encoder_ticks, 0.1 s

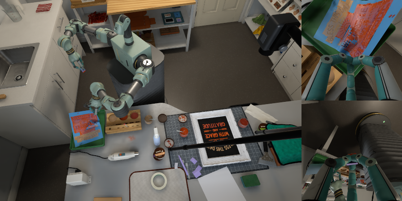R joints 102 70 -87 124 -97 101 48, 369 -263 198, -3 34 -94, -91 38 17, 1, tips 0 -8 146, 7 1 146, -9 7 147. L joints 94 28 -102 121 -151 102 12, 501 99 89, 45 5 -89, 55 -81 23, 0, tips 0 7 132, 8 0 132, -4 -5 132. Torso joints 264. Base. Camera 542 931 1280, -30 -44 -84, -76 65 -7
3204,2841,1059,3455,941,3198,2599,1,0,-8,146,7,1,146,-9,7,147,3114,2367,887,3426,330,3213,2180,0,0,7,132,8,0,132,-4,-5,132,264,0,0,2048

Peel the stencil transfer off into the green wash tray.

3204,2841,1060,3455,941,3198,2600,0,0,3,141,-8,-5,137,6,-4,137,3086,2348,890,3414,341,3215,2197,5,0,-6,122,-11,7,117,11,7,116,264,0,0,2048
